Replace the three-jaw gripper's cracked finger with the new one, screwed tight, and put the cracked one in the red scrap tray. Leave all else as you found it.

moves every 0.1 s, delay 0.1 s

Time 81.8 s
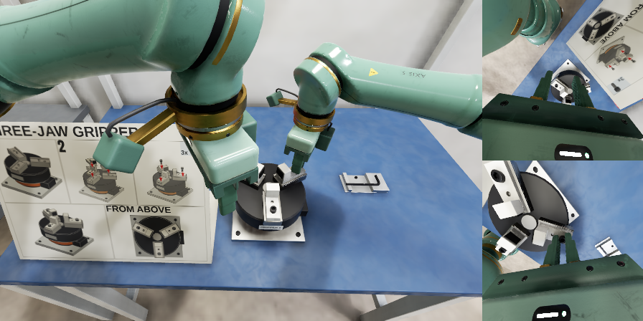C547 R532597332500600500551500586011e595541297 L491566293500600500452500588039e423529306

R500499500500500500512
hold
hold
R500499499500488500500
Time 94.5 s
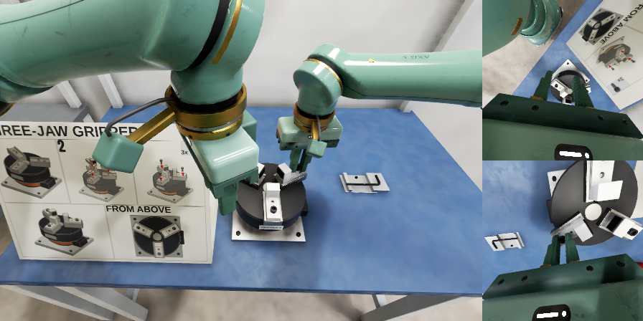C547 R532598332500600500400500502011e594530297 L491566293500600500452500588039e423529306

R501499500500552500500
R501499500500553500500
R501499500500553500500
R500499500500552500500
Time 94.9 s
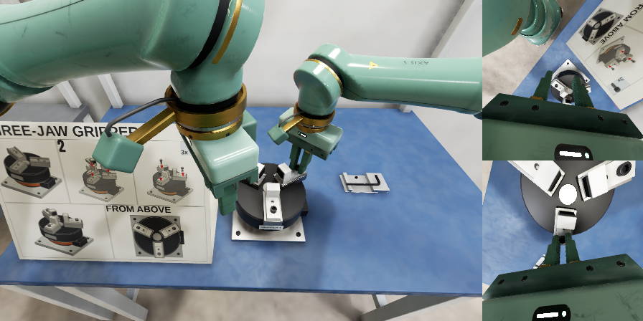C547 R532598332500600500432500573011e595534297 L491566293500600500452500588039e423529306

R500498500500552500500
R501498500500552500500
R501498500500552500500
R501498500500548500500
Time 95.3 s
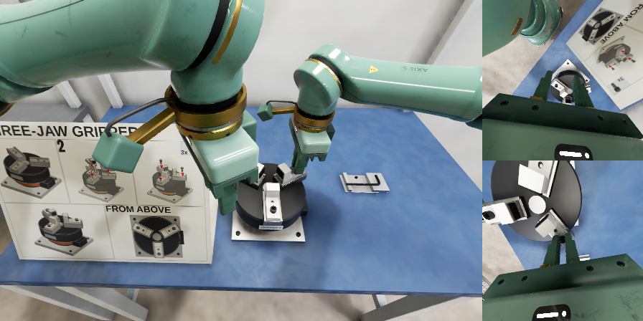C547 R532598332500600500506500600011e595538297 L491566293500600500452500588039e423529306

R500498500500530500500
R500498500500510500500
hold
hold
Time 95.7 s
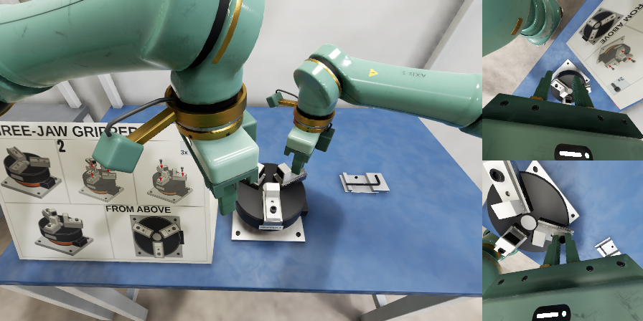C547 R532598332500600500551500586011e595541297 L491566293500600500452500588039e423529306

R501498500500499500514
R501498500500499500512
hold
hold
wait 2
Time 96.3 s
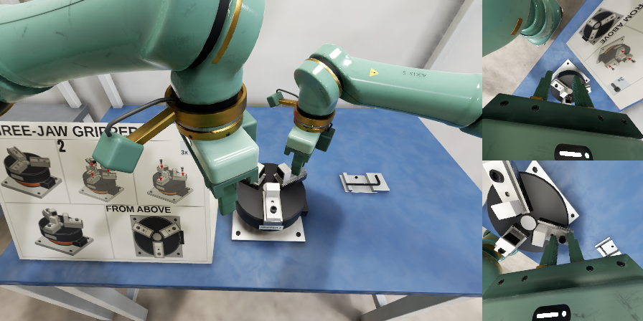C547 R532597332500600500551500586023e595541297 L491566293500600500452500588039e423529306

R499500499500496500500
R499500499500478500500
R500500499500458500500
R500499499500449500500
